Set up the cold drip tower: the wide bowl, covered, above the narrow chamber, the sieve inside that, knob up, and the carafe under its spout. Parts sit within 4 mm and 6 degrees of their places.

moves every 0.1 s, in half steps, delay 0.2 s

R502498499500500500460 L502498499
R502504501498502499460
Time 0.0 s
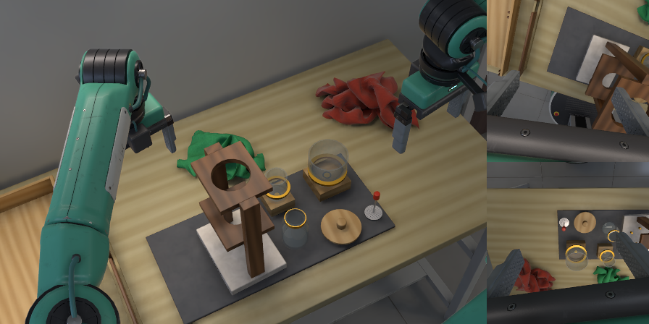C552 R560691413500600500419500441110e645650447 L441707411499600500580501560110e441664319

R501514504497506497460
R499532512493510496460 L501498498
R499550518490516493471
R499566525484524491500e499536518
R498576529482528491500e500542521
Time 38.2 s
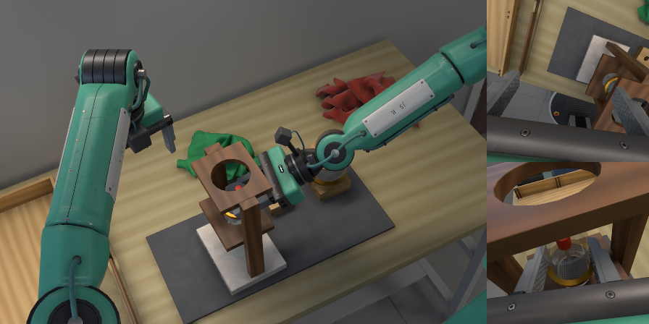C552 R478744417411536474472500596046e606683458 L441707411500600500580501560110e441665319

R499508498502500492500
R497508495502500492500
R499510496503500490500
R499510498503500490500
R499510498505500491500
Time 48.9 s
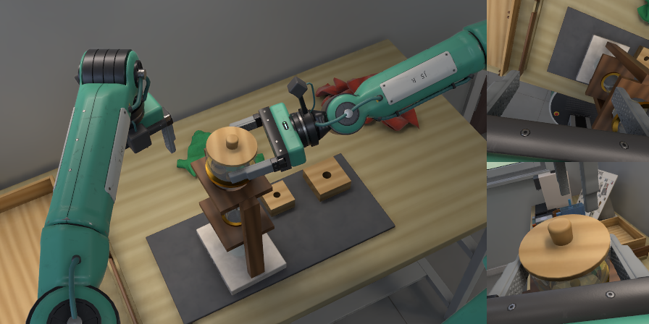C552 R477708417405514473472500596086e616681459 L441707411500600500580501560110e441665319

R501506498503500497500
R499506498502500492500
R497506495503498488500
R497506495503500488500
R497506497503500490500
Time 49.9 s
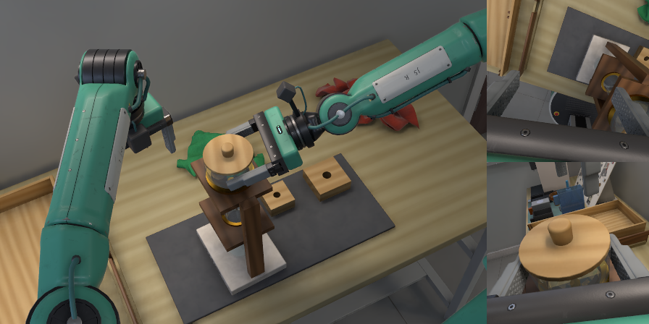C552 R476713416407526473472500596086e612671456 L441707411500600500580501560110e441665319

hold
R502498499499500502517
hold
R502498499500500500500
hold
hold
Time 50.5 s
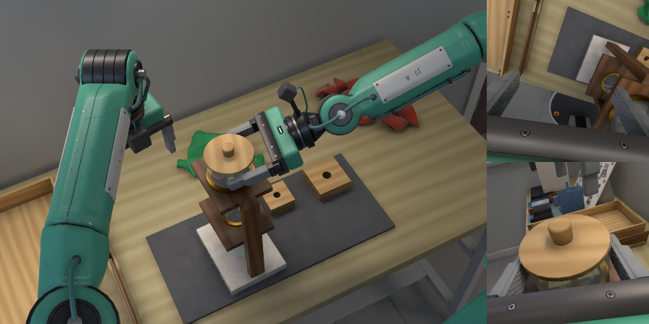C552 R476713416407525473472500596086e612672456 L441707411500600500580501560110e441665319

hold
hold
hold
R506496500
R516494502
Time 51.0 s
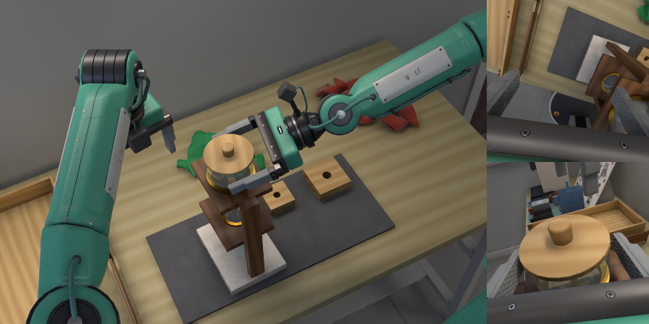C552 R476713416407526473472500596103e612671456 L441707411500600500580501560110e441665319

R533490507
R551486512
R564480518502500501507
R571476520
R573470520
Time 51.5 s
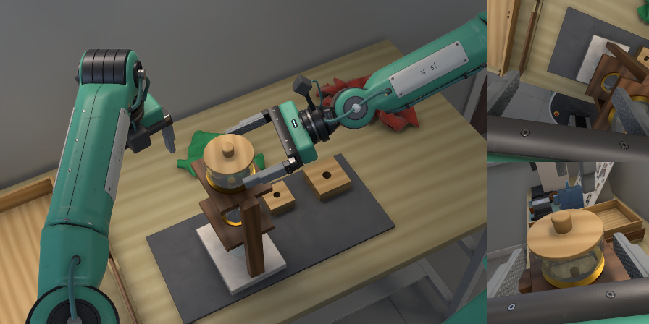C552 R484711419407525473472500596104e619670457 L441707411500600500580501560110e441665319

R573468520
R564470516
R545480510
R524488505
R508494500
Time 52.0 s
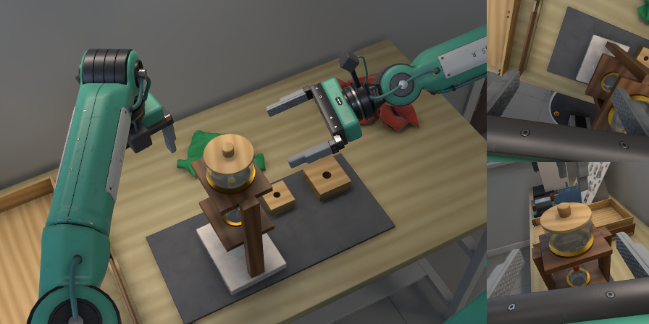C552 R502704424407525473472499596110e640669456 L441707411499600500580501560110e441665319

hold
hold
R502498499
hold
hold
hold
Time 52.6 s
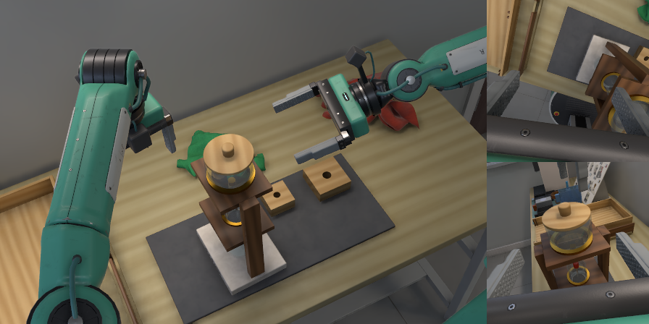C552 R504703424407526473472499596110e644669456 L441707411500600500580501560110e441665319

hold
hold
hold
hold
hold
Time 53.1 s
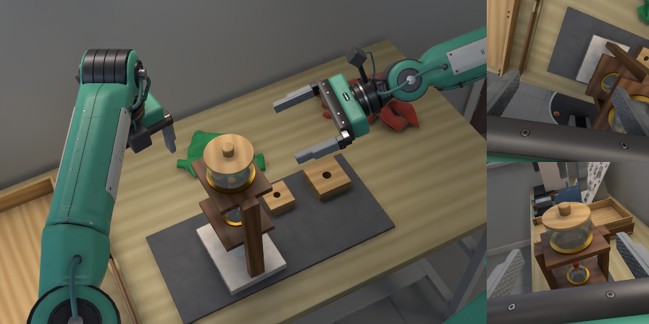C552 R504703424407526473472499596110e644669456 L441707411500600500580501560110e441665319

hold
hold
hold
hold
hold
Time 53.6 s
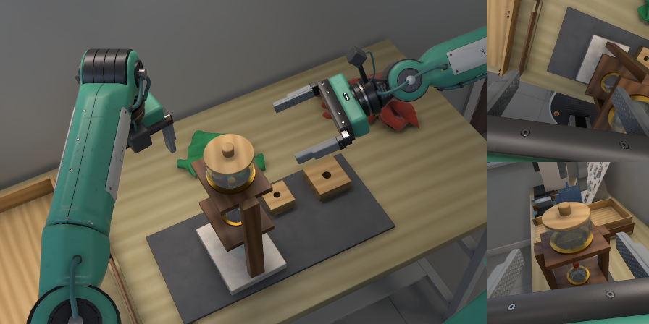C552 R504703424407526473472499596110e644669456 L441707411500600500580501560110e441665319

done
